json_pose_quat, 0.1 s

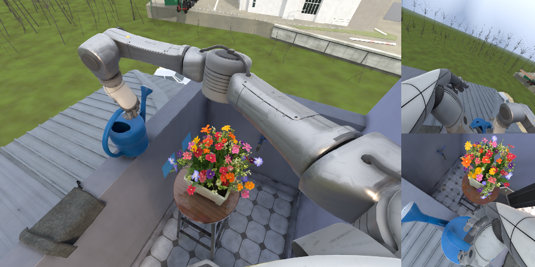R 719 107 1167, 55 40 -74, -49 -56 -67, 42, tips 14 22 134, 25 80 136, 6 79 135, -11 80 131. L 417 222 1489, 67 -47 -57, -56 -83 2, 104, tips 9 10 133, 25 -112 135, 7 -113 135, -11 -113 131. Head -17 48. Camera 131 -20 1597, 64 -19 -75, -29 -96 0
{"right": {"position": [0.719, 0.107, 1.167], "rotation": [0.308, -0.863, 0.351, -0.192], "gripper": 0.042, "thumb": [0.014, 0.022, 0.134], "index": [0.025, 0.080, 0.136], "middle": [0.006, 0.079, 0.135], "ring": [-0.011, 0.080, 0.131]}, "left": {"position": [0.417, 0.222, 1.489], "rotation": [0.146, 0.848, -0.257, 0.439], "gripper": 0.104, "thumb": [0.009, 0.010, 0.133], "index": [0.025, -0.112, 0.135], "middle": [0.007, -0.113, 0.135], "ring": [-0.011, -0.113, 0.131]}, "head": [-0.291, 0.838]}

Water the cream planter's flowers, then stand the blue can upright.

{"right": {"position": [0.727, 0.120, 1.150], "rotation": [0.308, -0.864, 0.349, -0.192], "gripper": 0.038, "thumb": [0.014, 0.025, 0.134], "index": [0.025, 0.078, 0.136], "middle": [0.006, 0.079, 0.136], "ring": [-0.011, 0.077, 0.131]}, "left": {"position": [0.417, 0.223, 1.489], "rotation": [0.145, 0.848, -0.257, 0.440]}}
